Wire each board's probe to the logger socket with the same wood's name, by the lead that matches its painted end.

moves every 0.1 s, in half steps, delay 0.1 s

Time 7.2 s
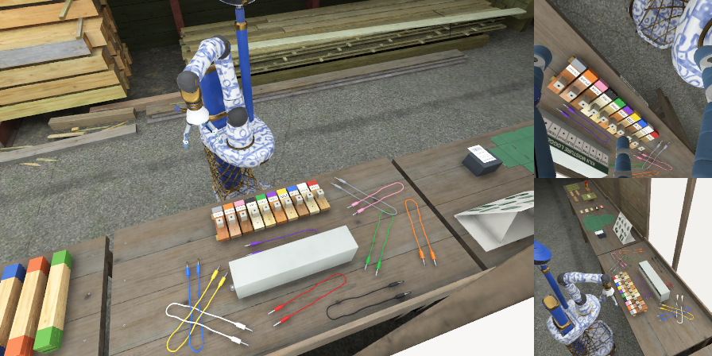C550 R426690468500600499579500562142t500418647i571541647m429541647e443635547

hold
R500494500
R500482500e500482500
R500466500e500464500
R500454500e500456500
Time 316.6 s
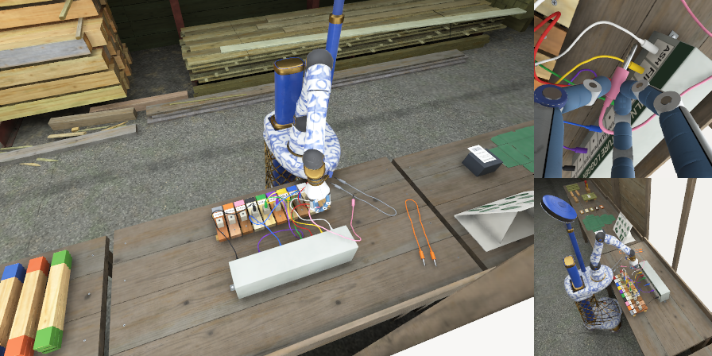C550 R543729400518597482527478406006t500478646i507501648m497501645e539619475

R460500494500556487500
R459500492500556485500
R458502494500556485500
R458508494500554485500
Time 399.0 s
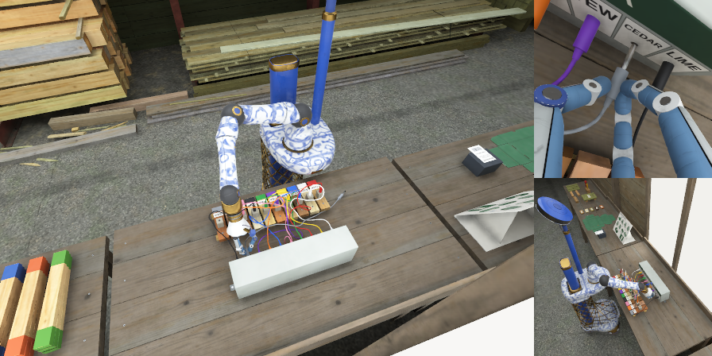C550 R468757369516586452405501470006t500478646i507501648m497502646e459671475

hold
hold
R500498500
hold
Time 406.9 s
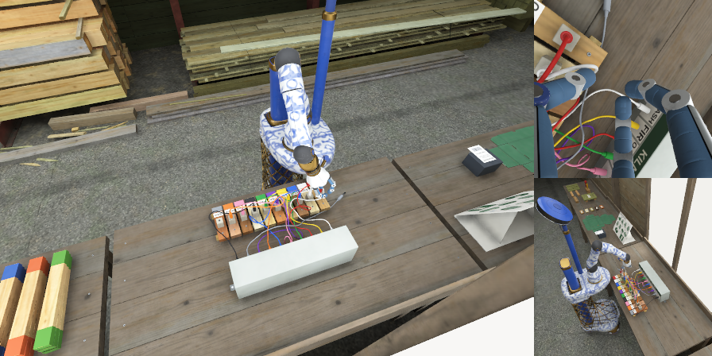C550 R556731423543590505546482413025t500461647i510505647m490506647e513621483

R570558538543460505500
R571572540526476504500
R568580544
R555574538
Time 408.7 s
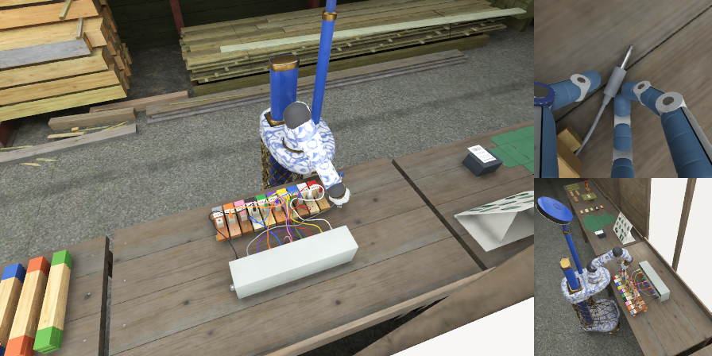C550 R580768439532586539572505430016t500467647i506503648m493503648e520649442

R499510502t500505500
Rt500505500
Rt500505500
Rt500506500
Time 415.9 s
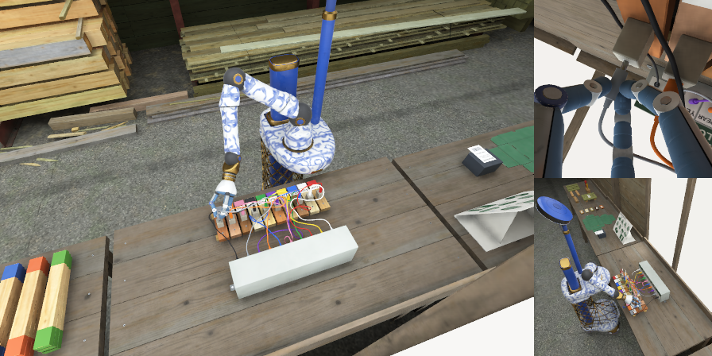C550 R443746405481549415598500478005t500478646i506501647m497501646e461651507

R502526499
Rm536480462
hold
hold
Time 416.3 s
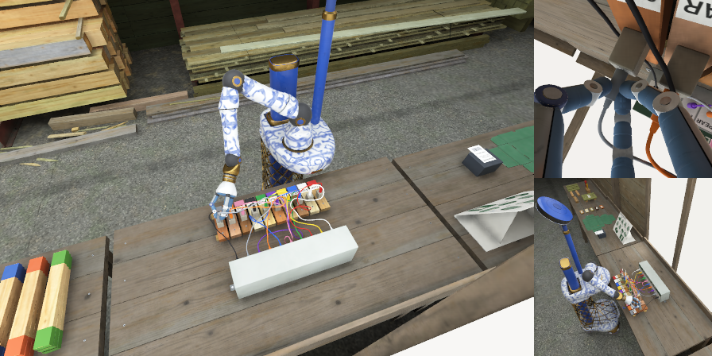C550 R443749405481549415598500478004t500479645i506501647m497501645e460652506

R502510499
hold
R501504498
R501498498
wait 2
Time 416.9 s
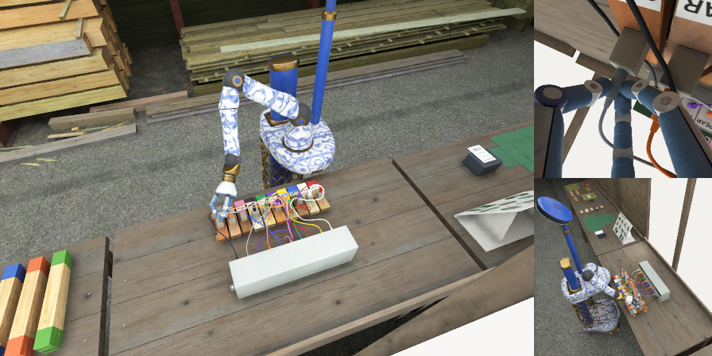C550 R443748405481550415598500478004t500479645i507501648m498501645e460652506

Rt500513493i473487477m522487480
Rt500483499i503505499m492505501
Rt500485498
Rt500485498
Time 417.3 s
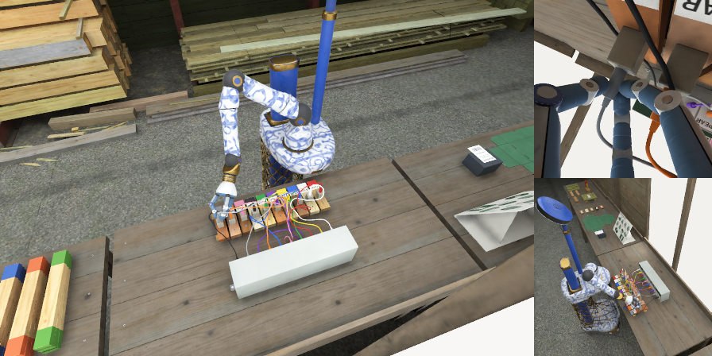C550 R443749405481550415598500478012t500472645i508501647m495501645e460652506

R499498502t500488500i502503500
Rt500495502
Rt500500503
hold
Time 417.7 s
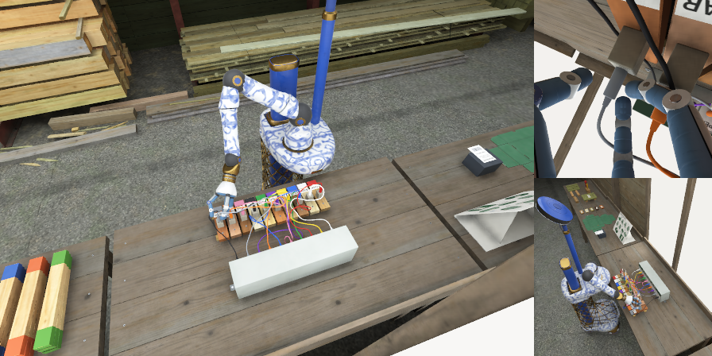C550 R443748405481550415598500478027t500458645i510506646m490506646e460652506

hold
hold
hold
Re504496493
Re512486474
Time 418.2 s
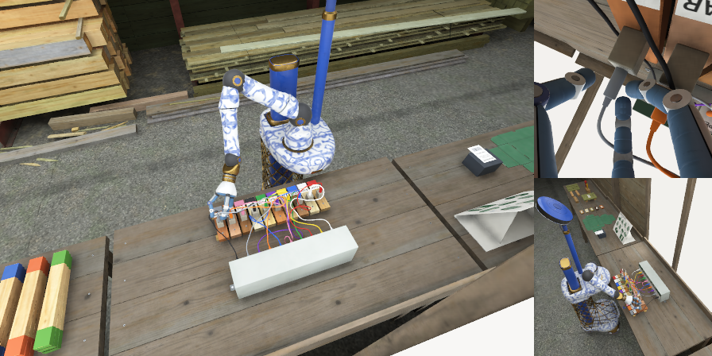C550 R443748405481550415598500478026t500460646i510506646m490506646e460652506

Re520478460
Rt500509500i507504500m492504500e524476455
R504490514t500506500i519511500m481511500e528470471
R511478533t500499500i523513500m478513500e529464500
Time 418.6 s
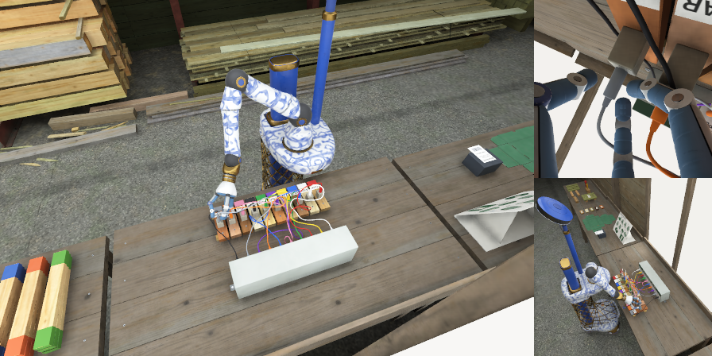C550 R443747406481550415598500478031t500466647i515509646m483510646e466646498

R513460548t500489500i528516499m478513500e534456531
R510442555t500484500i521512500m481511500
R505426545t500486500i514508500m485508500
R496416528m491505500
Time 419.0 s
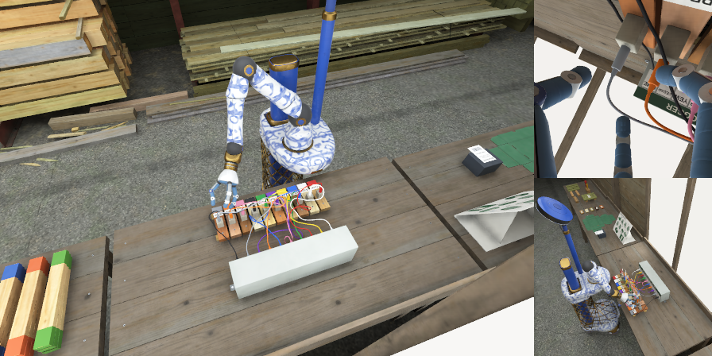C550 R445738416481550415597500478077t500454647i541524646m461523647e473638504

R491410516
R492408512
R494408513
R494408513e578462511
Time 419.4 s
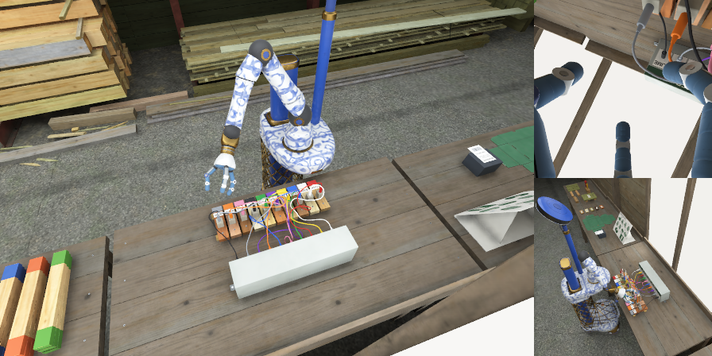C550 R444718420481550416597500478088t500448647i545526647m455526647e489625510

R495420511
R495434511
R496450507
R497466503
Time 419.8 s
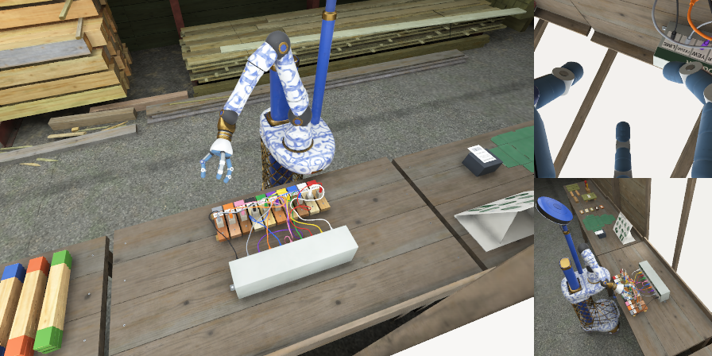C550 R443701422481550416598500478088t500448647i545526647m455526647e505618511

R498482501
hold
R500498500
hold
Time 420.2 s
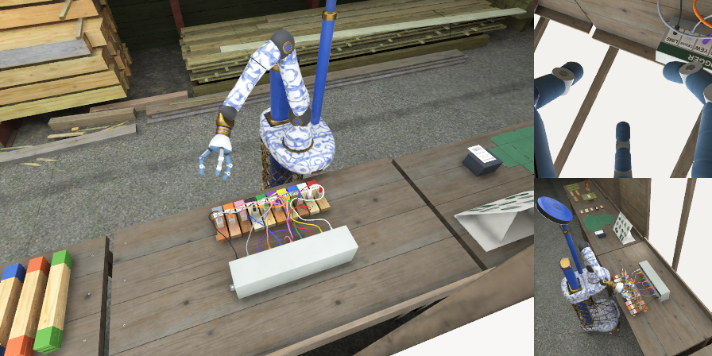C550 R442698422481550415598500478088t500448647i545526647m455526647e509617510

hold
hold
hold
hold
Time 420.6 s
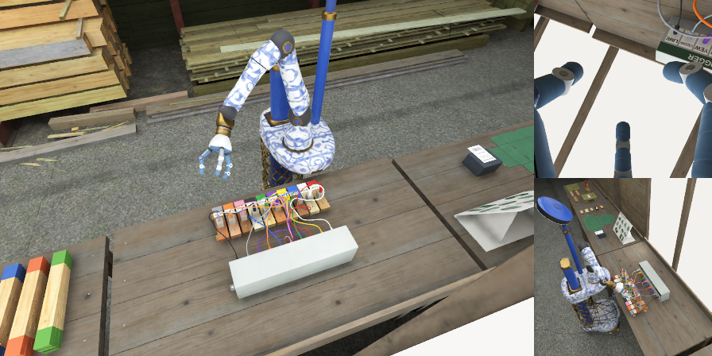C550 R442698422481550415598500478088t500448647i545526647m455526647e509617510

hold
hold
hold
hold
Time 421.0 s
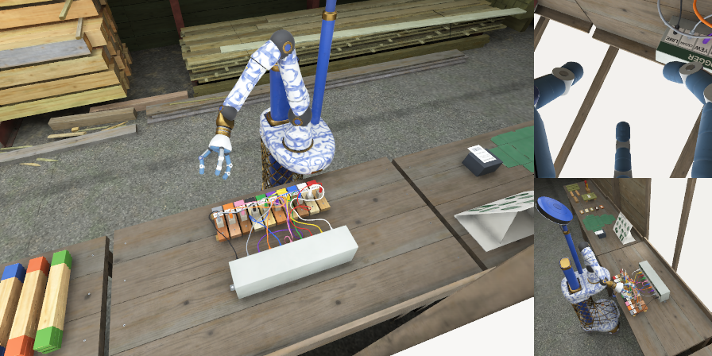C550 R442698422481550415598500478088t500448647i545526647m455526647e509617510

done
